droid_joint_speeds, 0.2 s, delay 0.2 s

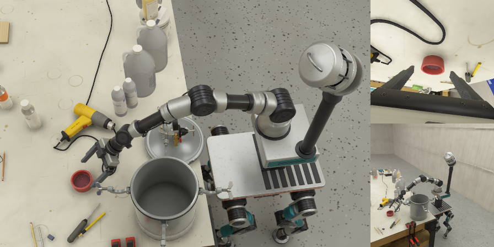R joints -4 63 -2 63 44 16 -51, 843 81 970, 66 19 -72, -28 96 0, 119. Torso joints 277. Camera 589 1020 2845, -9 -51 -85, -99 14 2

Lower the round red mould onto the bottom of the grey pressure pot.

[-0.06, 0.29, -0.17, -0.46, -0.05, 0.17, 0.25, 0.07, 0.000]
